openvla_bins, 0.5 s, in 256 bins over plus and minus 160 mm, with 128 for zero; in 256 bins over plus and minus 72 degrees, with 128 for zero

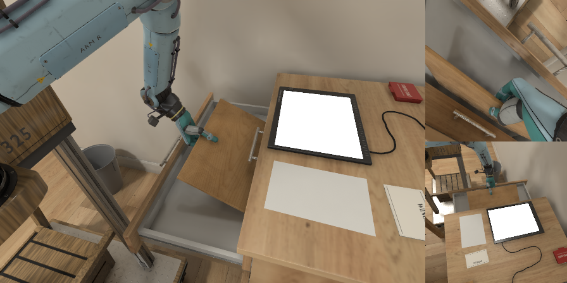R 3 1 806, 95 29 -11, -15 73 67, 2, tips 15 38 124, 20 55 125, 4 56 125, -12 55 122, -27 51 109. Camera 1290, -3 -76 -65

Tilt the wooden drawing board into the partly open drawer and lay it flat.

152 150 138 132 122 136 0 128 128 128 128 128 128 128 129 128 128 128 128 128 128 128
